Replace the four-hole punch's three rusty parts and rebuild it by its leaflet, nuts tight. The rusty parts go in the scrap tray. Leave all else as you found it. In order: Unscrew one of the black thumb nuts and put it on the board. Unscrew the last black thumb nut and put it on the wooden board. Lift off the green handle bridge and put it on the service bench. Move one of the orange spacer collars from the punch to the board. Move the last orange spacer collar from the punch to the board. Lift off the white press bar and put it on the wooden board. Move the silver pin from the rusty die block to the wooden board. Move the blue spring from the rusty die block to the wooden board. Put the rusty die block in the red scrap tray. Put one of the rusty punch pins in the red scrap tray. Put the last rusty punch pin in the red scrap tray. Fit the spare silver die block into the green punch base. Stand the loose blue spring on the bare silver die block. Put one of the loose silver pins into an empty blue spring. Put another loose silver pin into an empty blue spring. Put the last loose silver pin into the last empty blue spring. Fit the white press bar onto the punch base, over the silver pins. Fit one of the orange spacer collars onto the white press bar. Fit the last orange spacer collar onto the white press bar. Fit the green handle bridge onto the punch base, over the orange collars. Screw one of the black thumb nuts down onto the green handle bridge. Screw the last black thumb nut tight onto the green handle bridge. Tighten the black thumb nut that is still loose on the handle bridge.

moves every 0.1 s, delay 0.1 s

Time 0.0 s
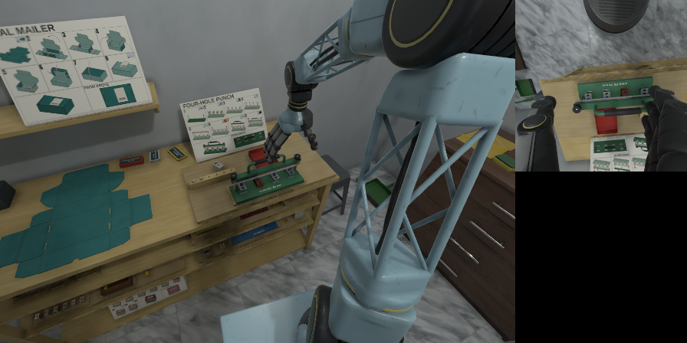C545 R531640416500600499403500475152t500408676i530590678m500590678r470590678e550512318

hold
Ri500503499r500503499
Ri500513494r500513494
Ri500520490r500520490
Ri500528482r500528482
Ri500522485r500522485
Ri500515489r500515489
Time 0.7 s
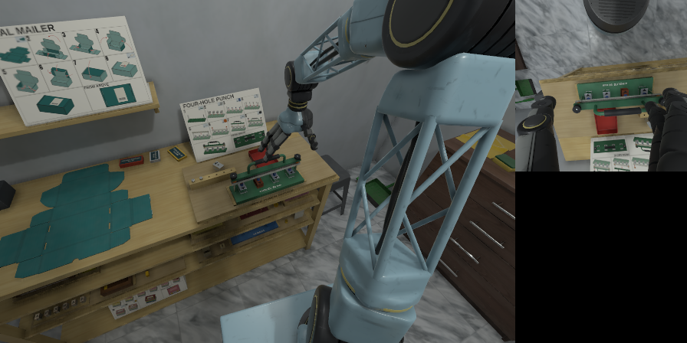C545 R531640416500600499403500475152t500407676i530617663m500590678r470617663e550512318

Ri500508494r500508494
hold
hold
R501500502500505500500t500504500m500497500
R502499504500512500500t500507500m500493500
R503499507500521500500t500510500m500490500
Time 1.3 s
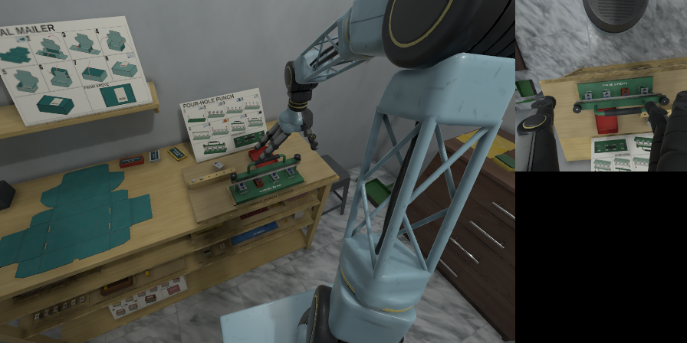C545 R532640417500600499402500481152t500409676i530623658m500588678r470623658e550513319

R505498511500530500500t500511500m500489500
R505498513500536500500t500510499m500490499
R506498514500538500500t500508499m500490499
R506498514500538500500t500506499m500490499
R506498514500538500500t500506500m500489500
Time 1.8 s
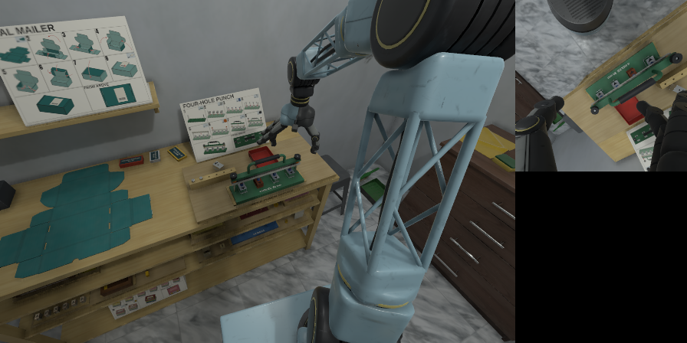C545 R534639423500600499409500542124t500424676i530623658m500571678r470623658e547514323

R506498514500538500500t500507500m500489500
R506498513501538500500t500508500m500488500
R506498513501539500500t500508500m500488500
R506498514500539500500t500509500m500488500
R506498514500538500500t500509500m500488500
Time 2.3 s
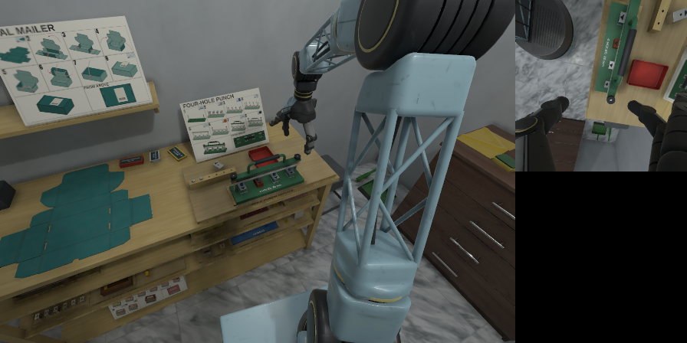C545 R538638431500600500462500593098t500433676i530623658m500555678r470623658e544517328

R506498514500538500500t500509500m500488500
R506498513500538500500t500509500m500488500
R506499514501539500500t500509500m500488500
R506500514501539500500t500509500m500488500
R506501513500538500500t500510500m500490500
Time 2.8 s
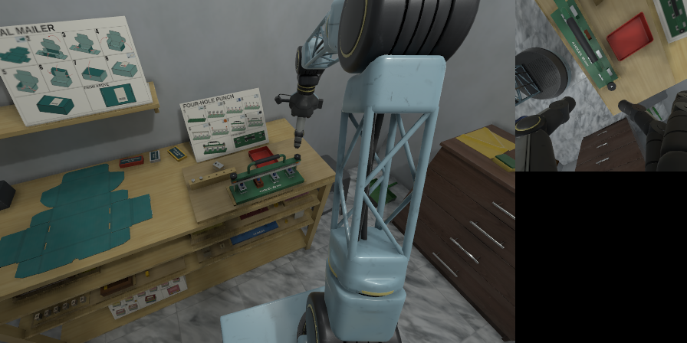C545 R541637438500600500535500594069t500445676i530623658m500537678r470623658e540519333

R505505512500538500500t500511500m500496500
R505508512500538500500t500512500m500496500
R504511508500538500500t500512500
R502513506501539500500t500512500
R501519503501534500500t500501500
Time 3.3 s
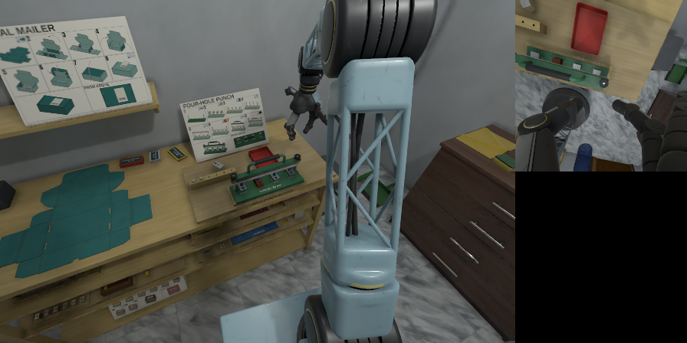C545 R544641444500600500589500545046t500460676i530623658m500529678r470623658e534523339

R500528501500525500500t500509498i500499500m500485496r500499500
R501537501500515500500t500502500i500501499m500500501r500501499e498510515
R500544500t500505500i500502498m500502501r500502498
R501540499t500503499m500501500
R500530500t500503500i500505496m500504500r500505496
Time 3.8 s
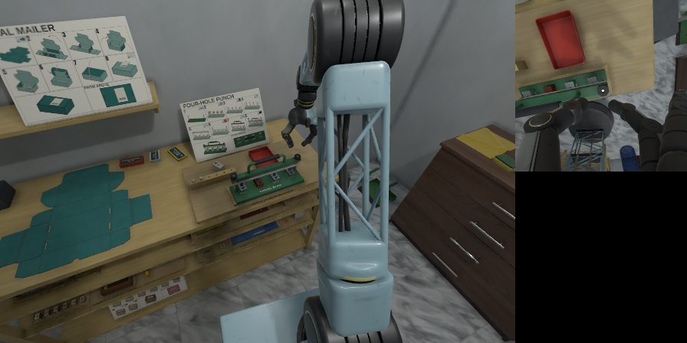C545 R544660445500600500599500514036t500467676i530621660m500526678r470621660e532530348

R500516499
R500506499i500503497r500503497
Ri500501499m500502501r500501499
hold
hold
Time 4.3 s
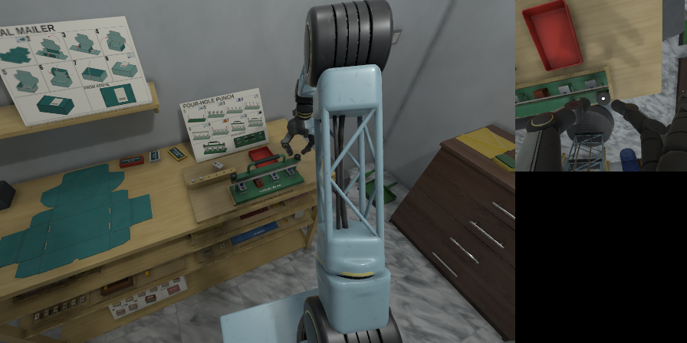C545 R544666445500600500599500514036t500469676i530625657m500529678r470625657e532531350

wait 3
R502506501t500501500m500499500
R504513502t500503500i500498501m500495499r500498501
R503514501t500501500i500499500m500499500r500499500
R501511500
R500506499i500502499r500502499
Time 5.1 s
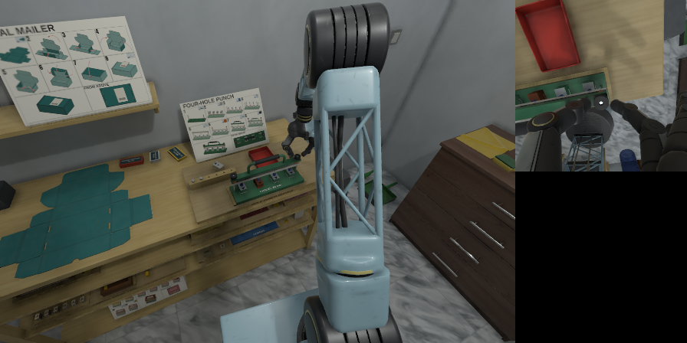C545 R545670445500600500599500514032t500471676i530623658m500526678r470623658e533533352

Ri500501500r500501500
hold
Ri500499501r500499501
hold
hold
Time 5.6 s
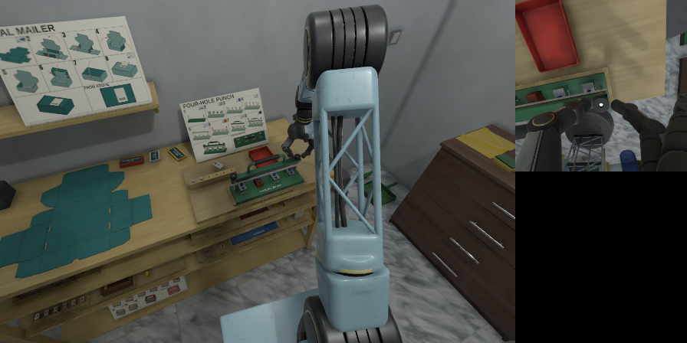C545 R545672445500600500599500514033t500471676i530624657m500527678r470624657e533533353

R500501500
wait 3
R500500500t500503500m500496500
R500499499t500504500m500495500
Rm500495500
Rt500504501m500495500
Rt500504501m500499500
R500500500500499500500t500503499m500494498
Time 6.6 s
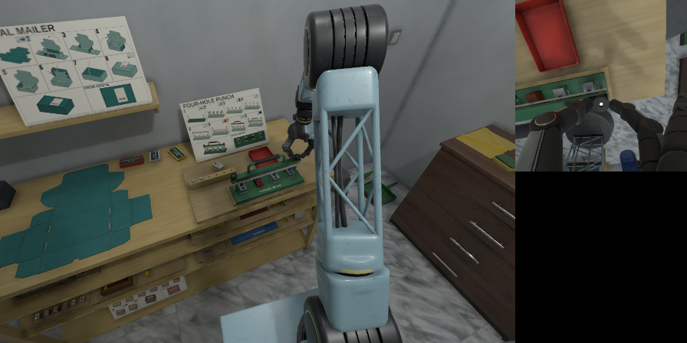C545 R545671445500600500599500514026t500474676i530624657m500523679r470624657e533533352

R500500500500494500500t500511495i500497502m500480492r500497502
R501500500500489500500t500519492i500493506m500467485r500493506
R500499500500485500500t500522490i500490508m500464482r500490508
R500499500500482500500t500523491i500492506m500465483r500492506
R500499500500479500500i500494504r500494504
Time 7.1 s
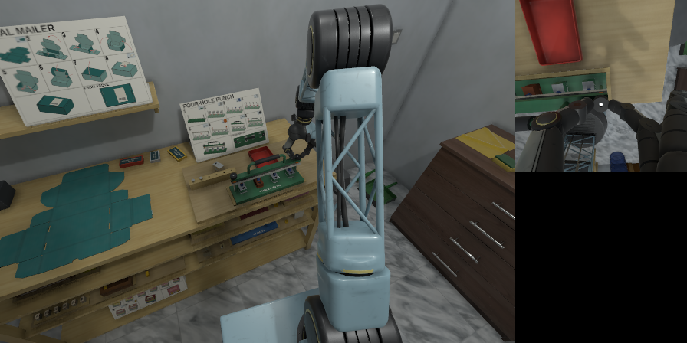C545 R545672445500600500595500532022t500476675i530614666m500521678r470614666e535533352

R500499500500474500500i500497502r500497502
R500499500500465500500
R500499500500456500500
R500499500501452500500
R500499500501452500500
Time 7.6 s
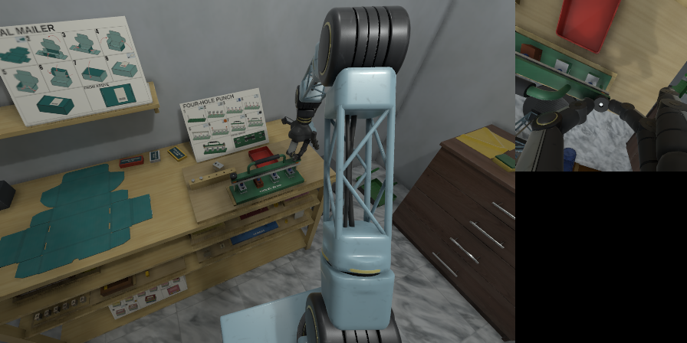C545 R545672445500600500556500583022t500476675i530605672m500521678r470605672e543533352

R499499500500452500500
R499499500500452500500
R499498499500453500500e523502499
R499498499500453500500
R500498500500452500500
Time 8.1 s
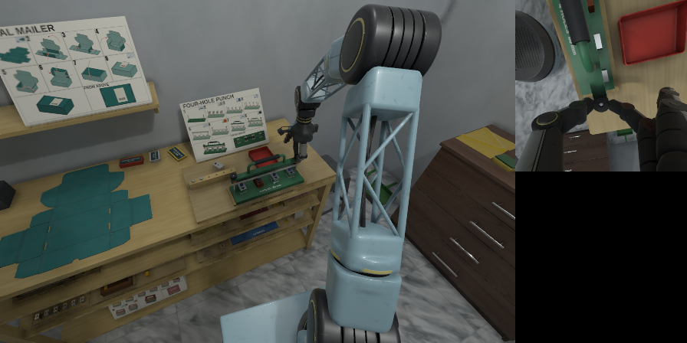C545 R545672445500600500469500595021t500477675i530605672m500522678r470605672e554533352

R499498499500452500500
R499498499500453500500
R500498499500453500500
R500498499500462500500
R499498499500480500500
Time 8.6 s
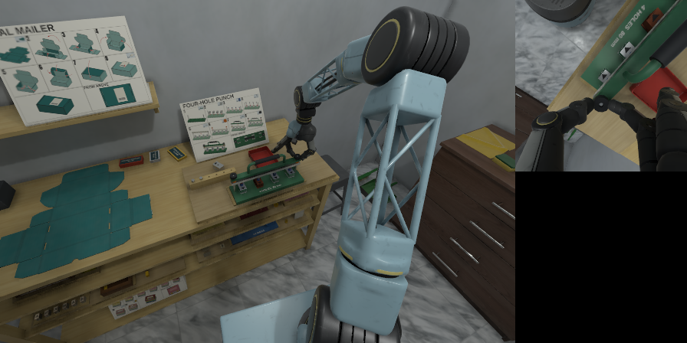C545 R545671445500600500406500535021t500477675i530605672m500521678r470605672e564536352

R499498499
hold
hold
Rt500513495i500501499m500480492r500501499
R500497499t500501500i500501500m500498500r500501500
R500497499500504500500t500499500i500501500m500501500r500501500
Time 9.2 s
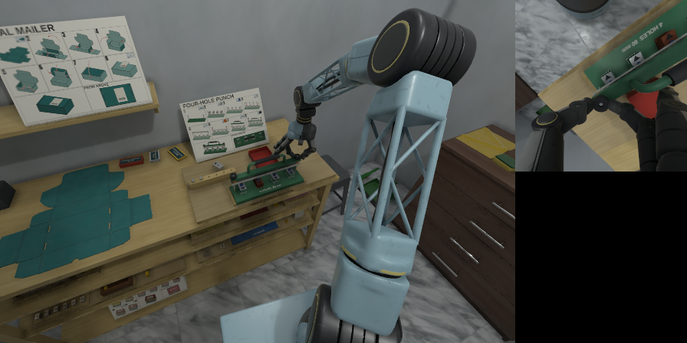C545 R545671445500600500403500525023t500476675i530604673m500522678r470604673e565536352

R500497499500510500500
R500498499500524500500t500499499m500500499
R500500500500539500500m500500499
R500501500499545500500t500496500i500502499m500503500r500502499
R500501500499546501500m500504500
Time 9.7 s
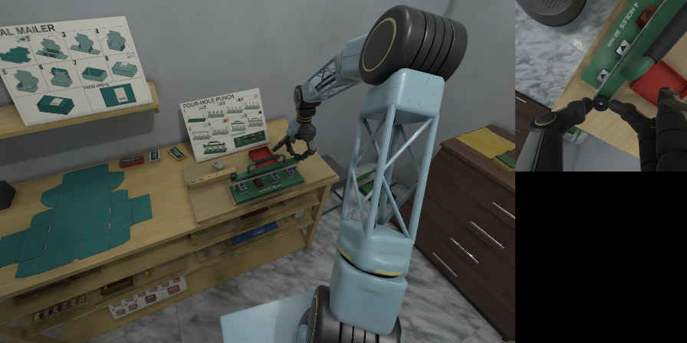C545 R545671445500600500429500571028t500473675i530605672m500525678r470605672e558534352

R501500500500546500500t500497500
R500499500500546500500t500499500i500505497r500505497e484497499
R499499500500546500500i500510493r500510493
R501500500500546500500i500512491r500512491
R500500500500545500500t500499500i500508494r500508494
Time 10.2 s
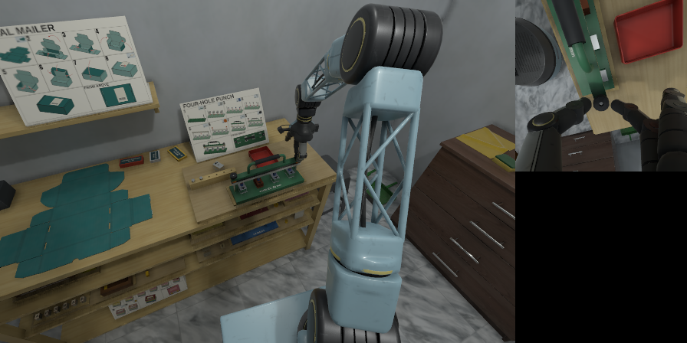C545 R545671445500600500510500599033t500471675i530614666m500528678r470614666e548533352

R499500499500545500500i500505496r500505496
R500500500500546500500i500505496r500505496
R500500500500546500500i500505496r500505496
R500500500500545500500i500505496r500505496
R500501500500545500500i500505495r500505495
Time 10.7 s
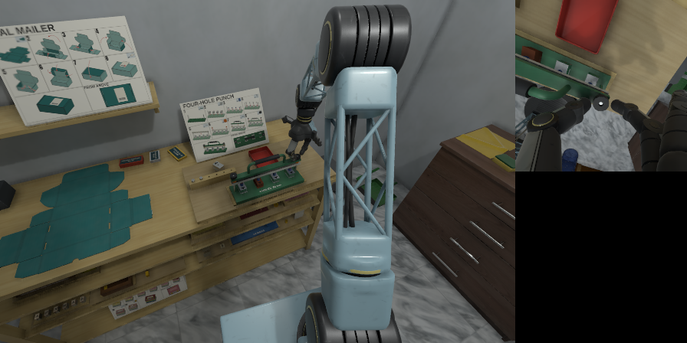C545 R545671445500600500583500555034t500470675i530621661m500528678r470621661e538532352

R500501500500546500500r500504496
R500500500500546500500i500503497
R500500499500545500500r500505496
R500500499500545500500e484502501
R500500500500546500500
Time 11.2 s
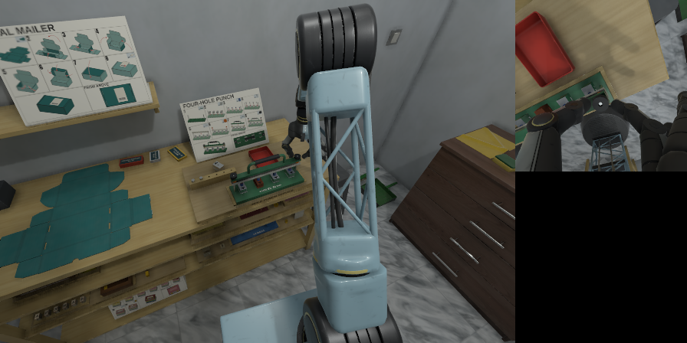C545 R545671445500600500596500471034t500470675i530625657m500528678r470623658e528534352

R500500500500546500500r500501499
R500500500499545500500
R500500500499545500500
R501500500500545500500
R500500500500545500500
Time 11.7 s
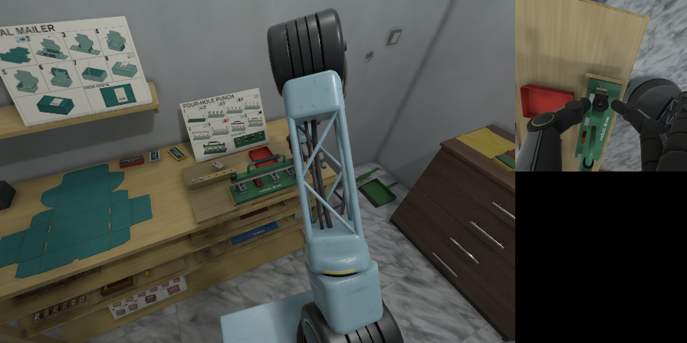C545 R545671445500600500538500408034t500470675i530625657m500528678r470625657e517536353

R500500500500546500500
R500501500500546499500
R500500500500533499500
R500500500500514500500
hold
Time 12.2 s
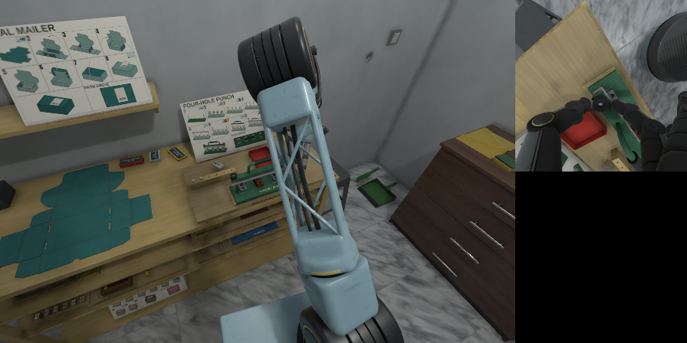C545 R545671445500600500473500404034t500470675i530625657m500528678r470625657e508540354

hold
hold
Rt500503500m500496500
Rt500504500m500495500
hold
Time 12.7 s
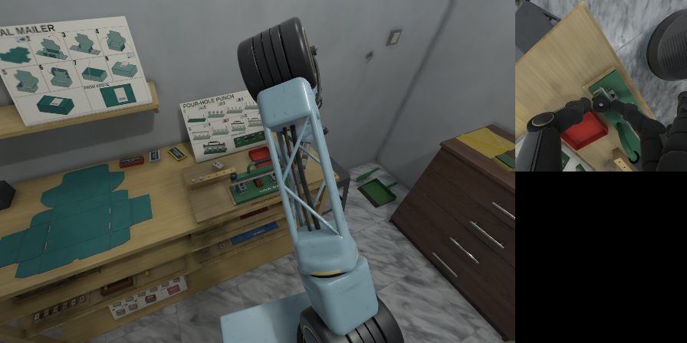C545 R545671445500600500474500403030t500472675i530625657m500525678r470625657e508540354

Rt500504500m500495500e496503501
Rt500504500m500499500
hold
Rt500501499i500499501m500495498r500499501
Rt500504498i500494505m500489496r500495504
Rt500508497i500493506m500484494r500493506
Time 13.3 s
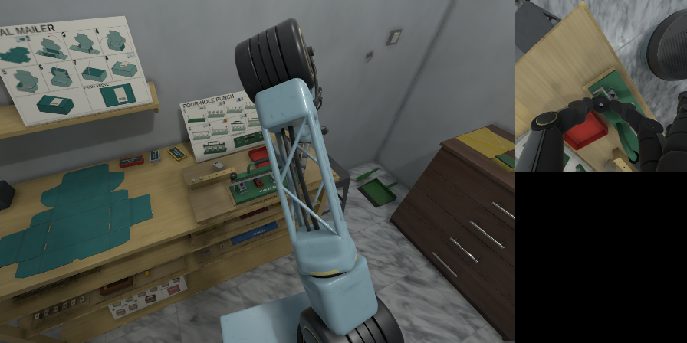C545 R545671445500600500474500403025t500475675i530624657m500523678r470624657e507540354

Ri500492506m500485495r500493506
R500499500500499500500i500492506r500492506
R500499500500496500500i500492506r500492506e497502501
R500499500500483500500i500492505r500492506
R500499500500466500500i500492505r500492505
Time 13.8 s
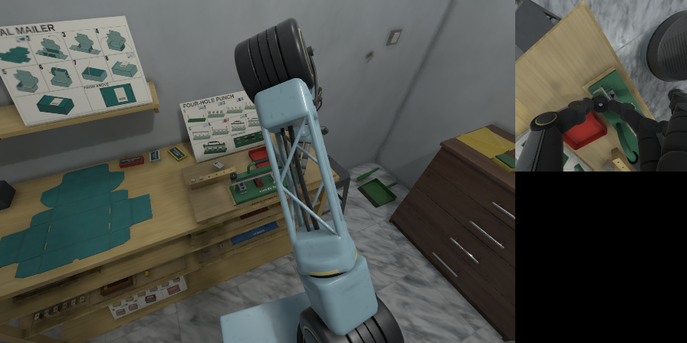C545 R545671445500600500480500402023t500475675i530613666m500522677r470613666e507540354

R500499500500456500500i500492505r500492505
R500499500500454500500i500492505
R500499500500454500500i500492505r500493504
R500499500500454500500i500491504
R500499500500454500500
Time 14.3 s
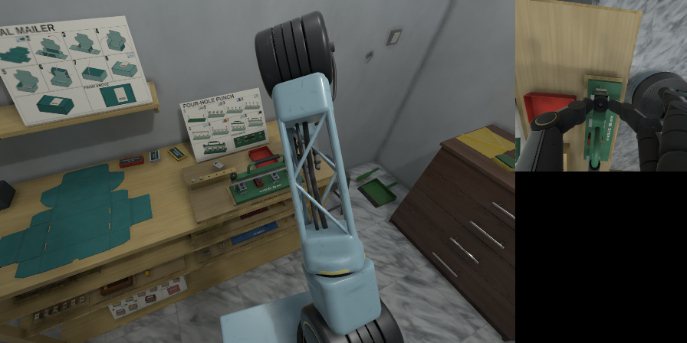C545 R545671445500600500559500419023t500475675i530601674m500521677r470603673e518536353

R499499500500454500500
R499499499500454500500i500498501m500487496r500498501
R500499499500455500500
R500499499500455500500
R500499499500454500500
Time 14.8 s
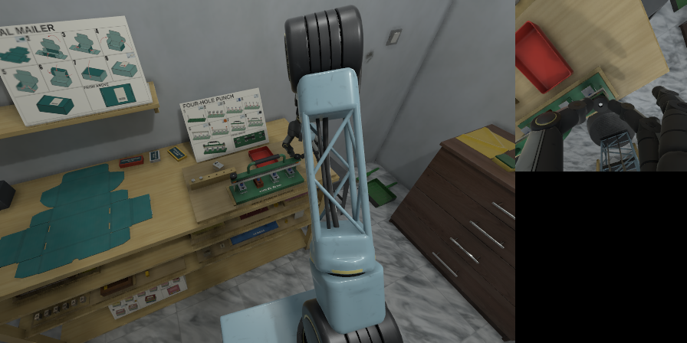C545 R545671445500600500600500494023t500475675i530595676m500521678r470599675e528534353

R500499499500454500500
R500499499500454500500
R500499499500454500500
R500499499500454500500
R501499499500455500500
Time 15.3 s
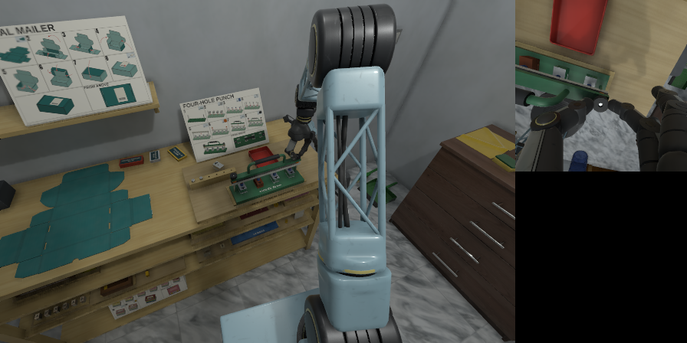C545 R545671445500600500568499574023t500475675i530594676m500521678r470599675e538532352

R501499499500455500500
R501499499500454500500
R501499499500454500500
R501499499500455500500
R501499499500455500500
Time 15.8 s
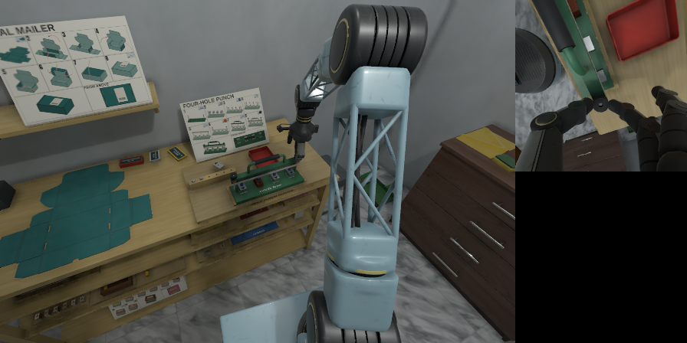C545 R545671445500600500486500599023t500475675i530594676m500522678r470599675e548532352

R501499499500454500500
R501499500500454500500e523503500
R501498500500454500500
R502498500500455500500t500509498m500486495r500498500
R501499500500461500500
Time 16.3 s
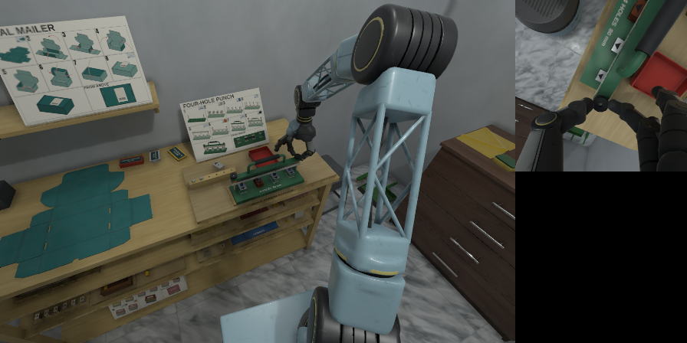C545 R545671445500600500415500552023t500475675i530594676m500522678r470599675e559534352

R501499500500478500500
R501499501500493500500t500509497m500485494r500498501
hold
hold
hold
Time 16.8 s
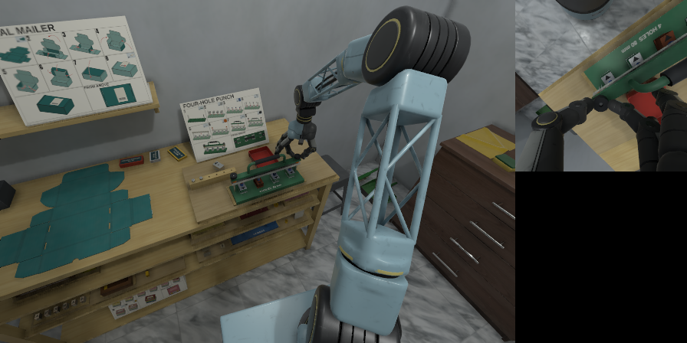C545 R545671445500600500403500525023t500476676i530594676m500522678r470595676e562535352

R500500500500500500500
hold
hold
hold
R500500500500500500500
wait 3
